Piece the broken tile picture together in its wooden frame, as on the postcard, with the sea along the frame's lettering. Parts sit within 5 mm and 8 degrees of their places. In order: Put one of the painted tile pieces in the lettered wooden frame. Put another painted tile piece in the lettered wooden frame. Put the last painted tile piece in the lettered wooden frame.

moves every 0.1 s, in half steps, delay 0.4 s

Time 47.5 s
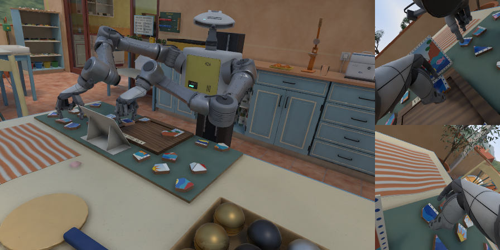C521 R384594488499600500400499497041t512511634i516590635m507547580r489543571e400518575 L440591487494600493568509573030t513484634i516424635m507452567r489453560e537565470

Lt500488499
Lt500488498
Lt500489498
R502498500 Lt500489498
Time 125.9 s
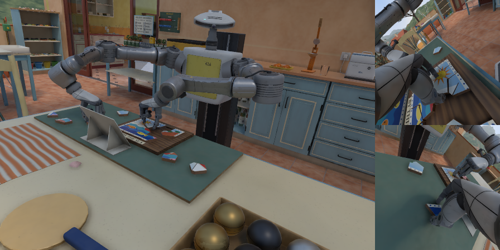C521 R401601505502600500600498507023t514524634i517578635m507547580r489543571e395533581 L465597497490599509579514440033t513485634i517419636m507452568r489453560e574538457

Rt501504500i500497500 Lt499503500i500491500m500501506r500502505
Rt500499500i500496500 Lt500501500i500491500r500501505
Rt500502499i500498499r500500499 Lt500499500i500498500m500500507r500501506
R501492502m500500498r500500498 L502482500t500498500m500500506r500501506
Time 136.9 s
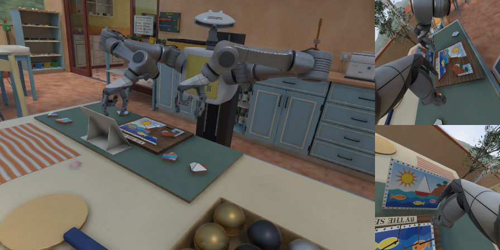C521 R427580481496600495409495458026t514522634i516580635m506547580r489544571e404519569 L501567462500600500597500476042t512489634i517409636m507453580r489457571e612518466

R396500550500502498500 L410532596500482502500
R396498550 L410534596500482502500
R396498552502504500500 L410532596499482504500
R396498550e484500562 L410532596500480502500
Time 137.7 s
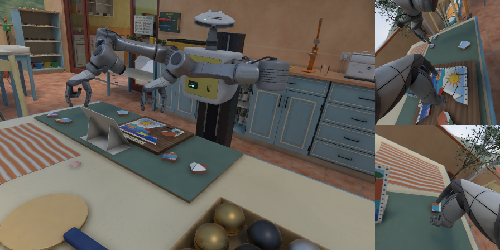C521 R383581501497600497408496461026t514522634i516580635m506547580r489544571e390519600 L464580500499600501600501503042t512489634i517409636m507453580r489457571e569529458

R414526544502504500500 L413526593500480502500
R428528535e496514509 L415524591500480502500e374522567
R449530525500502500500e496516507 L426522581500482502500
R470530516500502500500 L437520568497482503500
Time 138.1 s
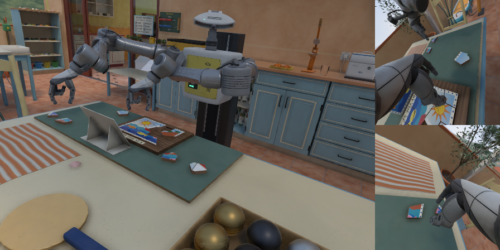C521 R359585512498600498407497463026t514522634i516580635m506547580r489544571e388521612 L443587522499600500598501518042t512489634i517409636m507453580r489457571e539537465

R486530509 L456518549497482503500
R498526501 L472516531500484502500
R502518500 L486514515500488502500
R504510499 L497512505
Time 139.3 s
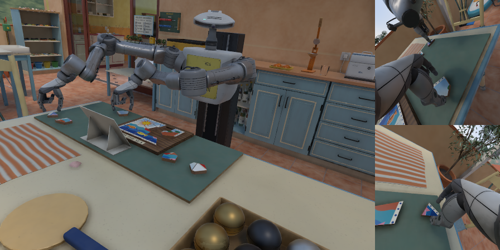C521 R349596517498600499407498464026t514522634i516580635m506547580r489544571e387527615 L425596541498600500593502538042t512489634i517409636m507453580r489457571e510544484

L504498499
R504496499 L505498497
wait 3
L504502501
L506508499
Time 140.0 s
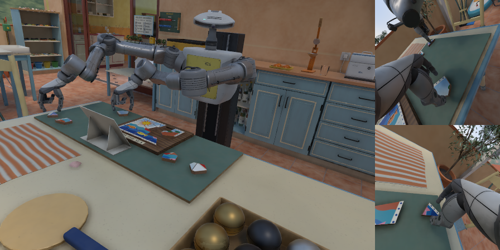C521 R349596517498600499407498464026t514522634i516580635m506547580r489544571e387527614 L425596540498600499593502538042t512489634i517409636m507453580r489457571e511544484

L506512499500502502500
L504514499
L502514499
L502512500
L504510501
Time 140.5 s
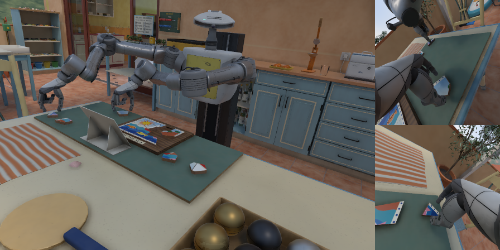C521 R349596517498600499407498464026t514522634i516580635m506547580r489544571e387527614 L426597540498600499593502538042t512489634i517409636m507453580r489457571e511545483

L504506501
hold
hold
L498500500498498500500
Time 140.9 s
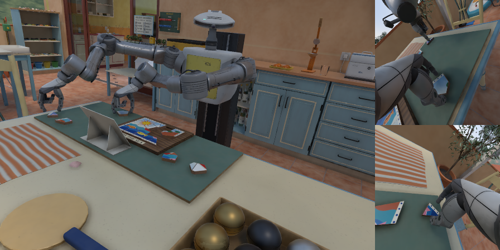C521 R349596517498600499407498464026t514522634i516580635m506547580r489544571e387527614 L426600540498600499593502537042t512489634i517409636m507453580r489457571e511547483

L496500501498496500500i500501500
Lt501496501i500504500
Lt501496501
Lt501497500i500504500
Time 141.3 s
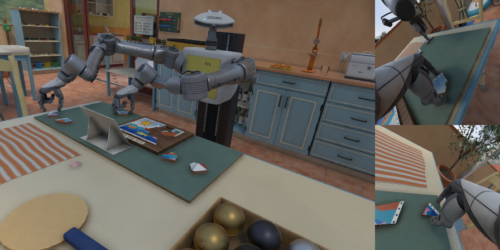C521 R349596517498600499407498464026t514522634i516580635m506547580r489544571e387527614 L425601540498600499593502538043t512490634i517409636m507453580r489457571e511547483

Lt500498500i499505500
hold
Lt500498500i500505500
Li500506500
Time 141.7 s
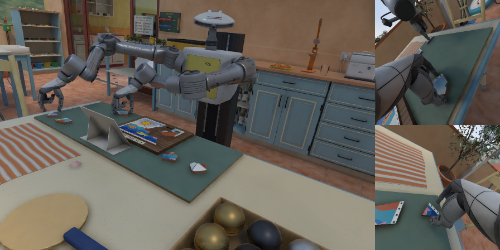C521 R349596517498600499407498464026t514522634i516580635m506547580r489544571e387527614 L425601540498600499592502539040t512489634i517413636m507453580r489457571e510547484

Li500506500
Lt500497500i500506500
Lt500496500i500507500
Lt500499500i500503500
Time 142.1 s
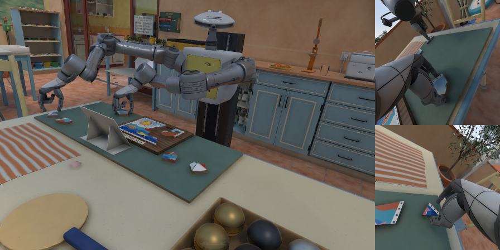C521 R349596517498600499407498464026t514522634i516580635m506547580r489544571e387527614 L425601540498600499592502539037t512489634i516419636m507453580r489457571e510547484

Lt500495500i501506499m500500499r500500499
Lt500491499i501510497m500500496r500500497
L504498501t500491500
L506486501500502500500t501489499i501510498m500500497r500500497
L508474500501504502500t500489500m500500497r500500497e503480495
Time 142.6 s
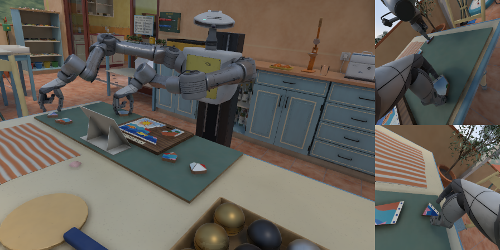C521 R349596517498600499407498464026t514522634i516580635m506547580r489544571e387527614 L425601540498600499592502539035t512489634i516424636m507453579r489457571e510547484

L506464499501504502500t501489499m500500497r500500497e506474491
L507462497500506500500t500490499m500500497r500499497
L512462494500520500500t500490499m500500497r500499497
L517464488500534500500
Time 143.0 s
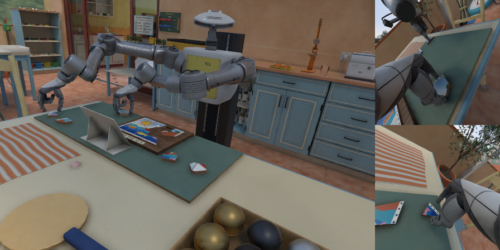C521 R349596517498600499407498464026t514522634i516580635m506547580r489544571e387526614 L426598540498600499593502538034t512489634i516425635m507453575r489457567e511545483

L530470478500546502500t500490500m500500497r500499497
L540476470501554502500
L547482464502558500500t500490499m500499497r500499498
L552488461502560500500t500489499r500498499
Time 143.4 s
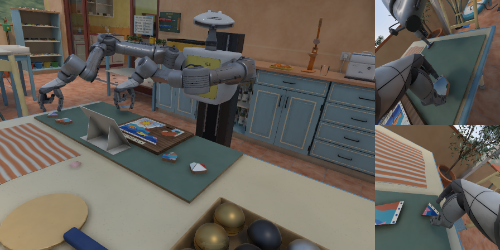C521 R349596517498600499407498464026t514522634i516580635m506547580r489544571e387527614 L427591539498600499597503525034t512489634i516424636m507453571r489456563e515540479

L552494463502558500500t500490499e577474458
L552496463502554500500e569466469
L547496464502550500500
L545498465502548500500t500490499
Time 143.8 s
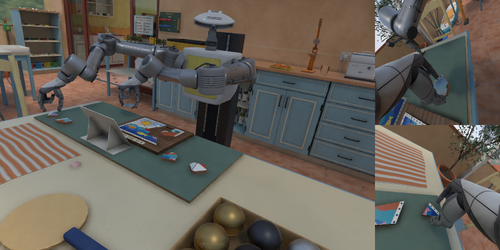C521 R349596517498600499407498464026t514522634i516580635m506547580r489544571e387527614 L437588531496600500598504480034t512489634i516425636m507452568r489454560e530537469

L542496469502544500500t500490499
L542500469500542498500t500490500
L542500469500542498500t500490500
L542498469502544499500t500490500
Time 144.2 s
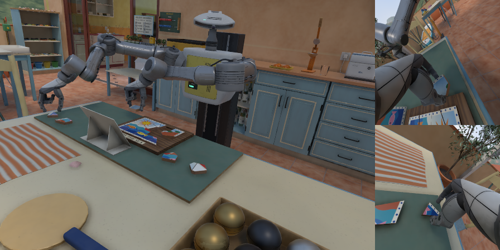C521 R349596517498600499407498464026t514522634i516580635m506547580r489544571e387527615 L447587524496600502584505447034t512489634i516425636m507452568r489453560e544531463

L544500469502546499500t500489499
L545498467500548498500t500489499
L547498466500552498500t500490499
L551498465502554499500t500490499e505524497
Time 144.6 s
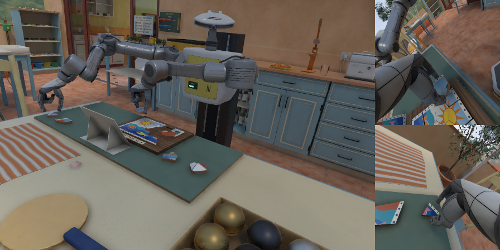C521 R349596517498600499407498464026t514522634i516580635m506547580r489544571e387527615 L454588518496600503568505427034t512489634i516425636m507452568r489453560e551530461

L554500461502558499500t500490499
L555498459500560498500t500490500
L557500458500560498500t500490500
L557500458501562496500t500490500
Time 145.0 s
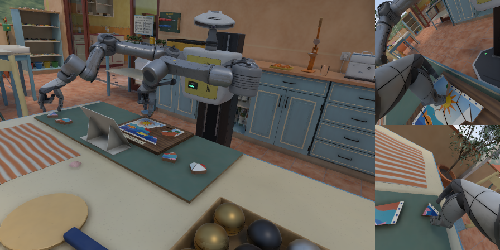C521 R349596517498600499407498464026t514522634i516580635m506547580r489544571e387527615 L463588511497600505537506407034t512489634i516425636m507452568r489453560e555535460

L555504459501562496500t500489499e483506504
L552506463501562496500t500489499
L545510467500562498500t500490499
L539512474499562498500t500490499
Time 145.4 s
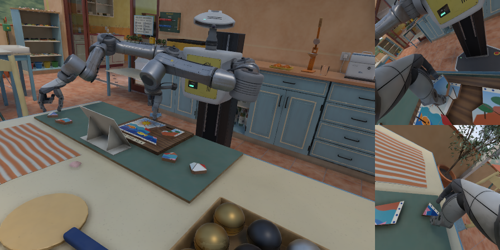C521 R349596517498600499407498464026t514522634i516580635m506547580r489544571e387527615 L475588503499600506496506400034t512489634i516425636m507452568r489453560e555539460

L527514482499556498500t500490499e468498507
Re500504492 L517516490499548496500t500490499e465478510
L510514494499532496500t500490500e467478509
L507512497499518498500t500490500e478484505
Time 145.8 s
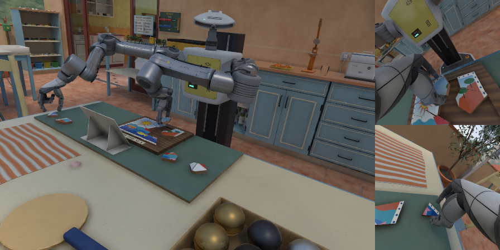C521 R349596517498600499407498464026t514522634i516580635m506547580r489544571e387527615 L484590495502600507449507414034t512489634i516425636m507452568r489453560e552540460

L504510501t500490500e488486506
Re502500492 Lt500489499e489486502
L502502500t500489499
Lt500490499
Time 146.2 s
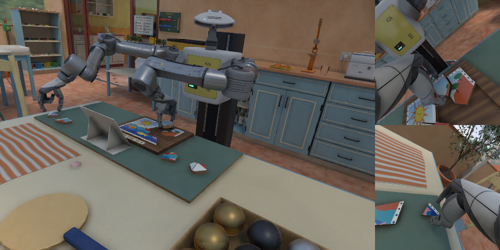C521 R349596517498600499407498464026t514522634i516580635m506547580r489544571e387526615 L486593494505600506434508426034t512489634i516425636m507452568r489453560e548536462

Lt500490499
Lt500490499
Lt500490499
R504502499 L505500503500500502500t500490500
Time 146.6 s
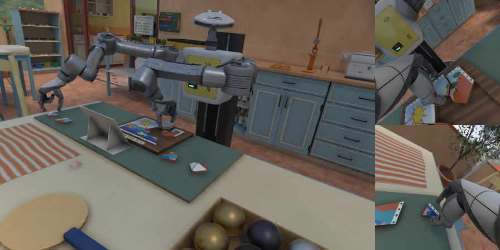C521 R349596517498600499407498464026t514522634i516580635m506547580r489544571e387526614 L486594494505600506433508426034t512489634i516425636m507452568r489453560e547534462

R505506497 L507502504t500490500
R507510497 L507502504500500502500t500490500
R504512499 L504502501t500489499
R504512499500498500500 L504504501t500489499
R504512501 L504508501t500490499
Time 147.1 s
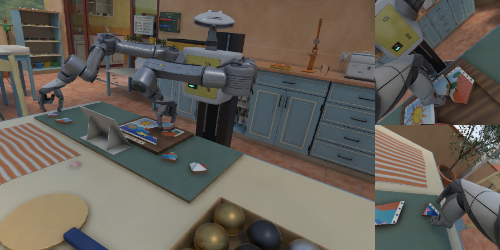C521 R349597517498600499407498464026t514522634i516580635m506547580r489544571e387527614 L486594495504600505433507426034t512489634i516425636m507452568r489453560e548535462

R504508501 L504512501t500490499
R504504501 L502514500t500490499
R502500499 L502510500500500502500t500490499
L504504501t500490500
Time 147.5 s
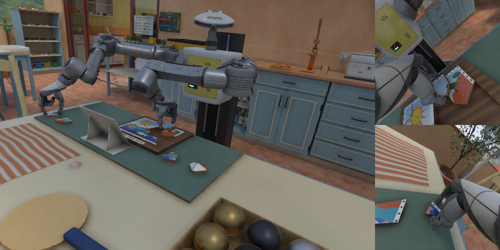C521 R350600516498600499407498464026t514522634i516580635m506547580r489544571e387528614 L486596495504600505433507426034t512489634i516425636m507452568r489453560e548535462

L504502501t500490500
L504502501t500490500
Lt500489499
Lt500489499
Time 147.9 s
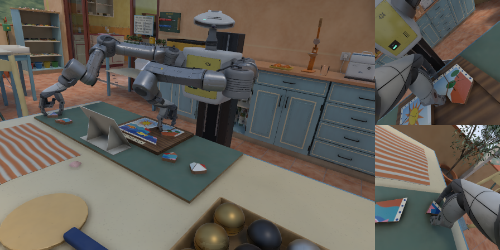C521 R350601516498600499407498464026t514522634i516580635m506547580r489544571e387529613 L486598495504600505433506426034t512489634i516425635m507452568r489453560e548537462

Lt500489499
Lt500490499
L504502501t500490500i501508499
L504504501t500491500i501507499
L506506501t500492500m500500501r500501501
L506506501500498502500t500492500i501506499m500500502r500501502
Rt500502500i500499500 Lt500494500i501504500r500501501
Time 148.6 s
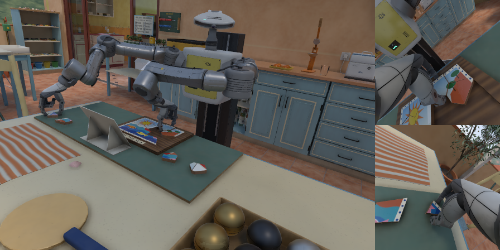C521 R350601516498600499407498464026t514522634i516580635m506547580r489544571e387529613 L487598495504600505433506426034t512489634i516425635m507452568r489453560e548537462

Rt501505500i500495500 Lt500497500i500501500m500500499r500500499
L504506501500500500500t500499500i500499500r500499499
Rt501504500i500495500 Lt500499500i500498500r500499499
Rt501504500i500495500 Lt500499500
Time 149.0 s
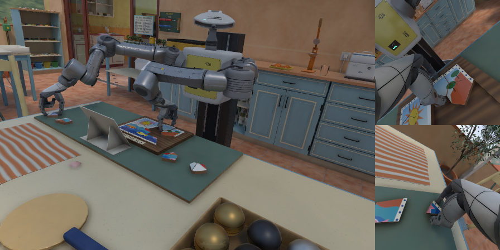C521 R350601516498600499407498464026t514522634i516580635m506547580r489544571e387529613 L487598495503600505434506425035t512490634i516426635m507452569r489454562e549537461

Ri500495500 Lt500501500i500497501
Rt501504500i500495500 Lt500502500i500495501
Rt500502499i500497499m500500499 Lt499504500i500488501m500501504r500501503
Rt500503499i500496499m500500497r500500497 Li501483500m500501507r500501505
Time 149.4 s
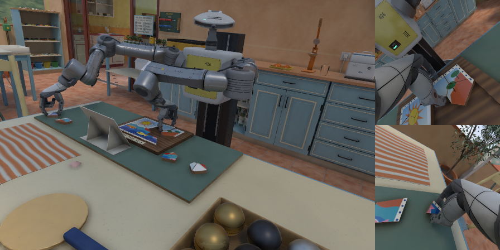C521 R350601516498600499407498464018t515527634i517575635m506547580r489544571e387529613 L487598495504600506434507425037t512492634i516426635m507452568r489453561e549537461

Rt500505499i500494499m500500496 Lt500501500i501479500m500502508r500501506
R502494500t500506499i500495499r500500497 L504502501t501498500i501483500m499500507r500501506
R502478500t500506499m500500497r500501497 L502492500t501496500i501489500m499500505r500501505
R504462501 L502480500t500499500i500498500r500502504
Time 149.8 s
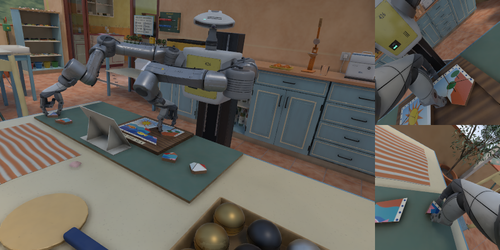C521 R350601516498600499407498464016t515528634i517573636m506547580r489544571e387529613 L487598495504600506434507425041t511495634i516422635m507453570r489454562e549537461

R504450501 L502472499500494500500t500497500i499505500m500500502e502478500
R506446501500496500500 L506472493500482500500t500499500i499503500e513476497
R520446494500482500500 L508474483500466500500t500495500i500505500m500500498r500500498e535486492
R540450485502464499500 L512478474500452500500t500499500i500502500m500499500r501500500e550490489
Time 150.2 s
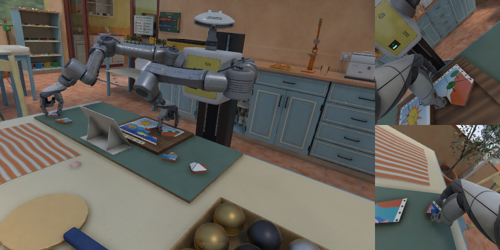C521 R350598516498600499407498464015t515528634i516572636m507547575r489544567e387527614 L487597495503600506434507425049t511493634i517402635m506453579r489455570e549536461

R570454471502452499500e504476507 L517480463500444502500t500499500i500503500r500500501
R595460462500446498500 L521484455500440502500t500496500i500506500m500500499r500500499
R616468453500444498500 L523488452500440500500t500502500i500501500m500500501r500500501
R627484449502442499500 L526498451500440500500t500500499i500498500
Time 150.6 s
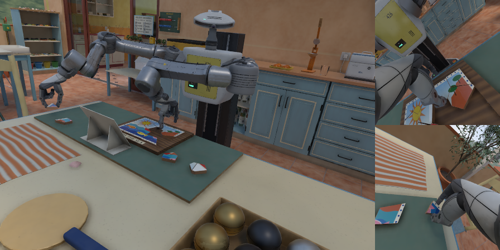C521 R352588515499600499410498456015t515529634i516572635m507547574r489545566e387522616 L488592493503600506447506415044t512491634i517408635m507453579r489457570e556532460

R630492446503442497500e505494462 L522498448500440500500t500501500m500500501r500500501
R630494444503442497500t500505499i501494499m500500499r500500499e507490452 L522498448500440502500
R632496444502442499500t500505499 L522498450498440501500
R631498446500442498500t500506499 L523498452498440500500
